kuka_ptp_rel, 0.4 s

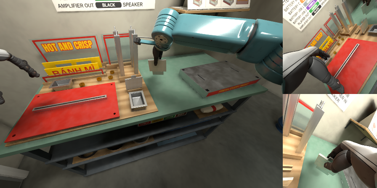R joints 121 17 -96 80 60 -78 84, 692 -74 157, 17 4 -98, 95 -27 15, 1, tips 15 36 124, 20 52 125, 3 53 124. L joints 138 86 -86 128 90 -90 42, 441 359 212, 0 0 -100, -100 0 0, 96, tips 15 12 123, 21 -106 124, 4 -106 125. Torso joints 167. Base. Head 0 45. Camera 214 0 402, 71 0 -70, 0 -100 0

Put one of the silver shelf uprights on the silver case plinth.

R: PTP_REL {A1 0.20, A2 7.32, A3 -1.51, A4 3.00, A5 -3.31, A6 -6.28, A7 10.47}
R: GRIP(0.0)
